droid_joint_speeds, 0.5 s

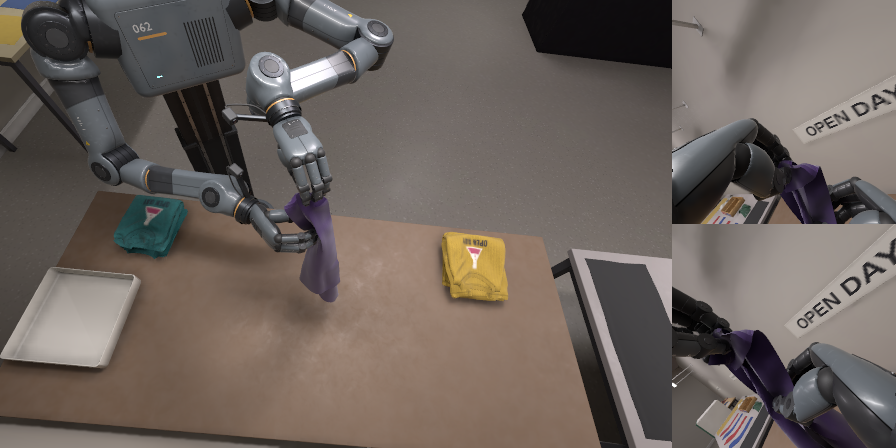R joints 17 13 -39 97 -22 -20 130, 623 77 490, 36 93 -9, 93 -36 0, 5, tips 17 38 123, 25 59 124, 6 59 124, -13 55 121. L joints 59 56 -59 126 11 -80 83, 608 69 598, 53 -2 -85, -85 0 -53, 0, tips 17 -45 120, 25 -59 124, 6 -58 123, -13 -54 121. Torso joints 936. Base. Camera 908 -82 1085, -39 30 -87, 50 86 7

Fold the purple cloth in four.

[0.00, 0.00, 0.00, 0.00, 0.00, 0.00, 0.00, 0.97, 0.000, 0.002, 0.000, 0.000, 0.000, 0.000, 0.000, 0.000, 0.000, 0.000, -0.002, 0.000, 0.00, 0.00, 0.00, 0.00, 0.00, 0.00, 0.00, 1.00, 0.000, 0.000, 0.000, 0.000, 0.000, 0.000, 0.000, 0.000, 0.000, 0.000, 0.000, 0.000, 0.000, 0.000, 0.000, 0.000]
